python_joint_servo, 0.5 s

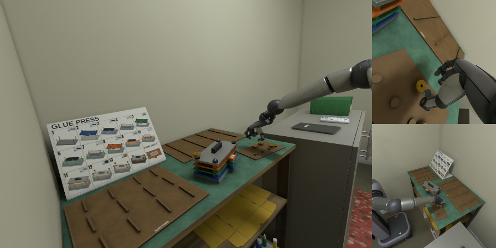R joints 136 49 19 85 -67 -28 18, 589 -332 47, 0 0 -100, 100 0 0, 23, tips 13 15 91, 14 64 92, 5 36 62, -8 33 55. Torso joints 628. Base. Camera 155 427 366, 77 -59 -24, -62 -78 -10
arm.servo_j([2.373, 0.852, 0.326, 1.484, -1.171, -0.485, 0.314])
arm.gripper.move(0.023)
arm.move_thumb(0.013, 0.015, 0.091)
arm.move_index(0.014, 0.064, 0.092)
arm.move_middle(0.005, 0.036, 0.062)
arm.move_ring(-0.008, 0.033, 0.055)
torso.move(0.628)
base.move(0.000, 0.000, 0.000)

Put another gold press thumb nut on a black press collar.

arm.servo_j([2.323, 0.834, 0.293, 1.496, -1.197, -0.403, 0.358])
arm.move_thumb(0.013, 0.015, 0.090)
arm.move_index(0.013, 0.064, 0.091)
arm.move_middle(0.005, 0.036, 0.061)
